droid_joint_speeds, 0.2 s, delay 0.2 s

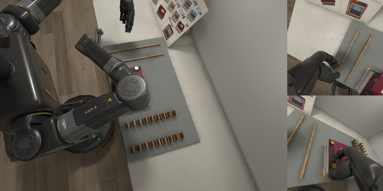R joints 109 2 -102 113 76 -106 145, 383 23 882, 0 0 -100, 81 -59 0, 26, tips 15 26 125, 24 66 126, 6 68 125, -10 41 59, -22 41 53. L joints 94 42 -74 79 96 -103 92, 519 201 947, -44 -59 -67, -42 -53 74, 15, tips 15 -32 125, 24 -62 126, 6 -62 126, -10 -41 66, -21 -40 59. Torso joints 216. Base. Camera 292 -346 1592, 22 25 -94, 90 -42 9

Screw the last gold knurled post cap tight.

[0.13, 0.72, -0.15, 0.39, -0.55, 1.38, -1.93, 0.71, 0.000, 0.000, 0.000, 0.000, 0.000, 0.000, 0.000, 0.000, 0.000, 0.000, -0.003, 0.009, 0.001, 0.002, 0.008, 0.03, 0.01, 0.01, 0.01, 0.01, -0.02, 0.01, 0.85, 0.000, 0.000, 0.000, 0.000, 0.000, 0.000, 0.000, 0.000, 0.000, 0.000, 0.000, 0.000, 0.000, 0.000, 0.000, -0.011, 0.000, 0.000, 0.00]
